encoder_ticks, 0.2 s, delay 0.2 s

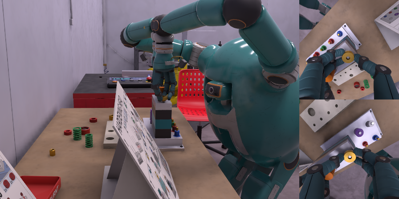R joints 119 54 -63 121 110 -98 -123, 364 -65 189, -1 -1 -100, -78 -63 1, 18, tips 0 -18 145, 12 17 146, -12 17 146. L joints 140 54 -92 112 -61 79 110, 402 39 188, -1 -1 -100, 88 47 -1, 18, tips 0 17 145, 12 -18 146, -12 -17 146. Torso joints 408. Base. Camera 876 960 414, -41 -89 -22, -91 41 1
3397,2666,1335,3425,3301,931,646,18,0,-18,145,12,17,146,-12,17,146,3644,2657,1000,3318,1350,2947,3305,18,0,17,145,12,-18,146,-12,-17,146,408,0,0,2048

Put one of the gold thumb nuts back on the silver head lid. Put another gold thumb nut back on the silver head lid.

3436,2689,1285,3431,3320,975,1092,4,0,-13,143,12,14,145,-12,12,146,3595,2652,1063,3317,1322,2991,2868,3,0,7,141,12,-10,144,-12,-8,143,408,0,0,2048
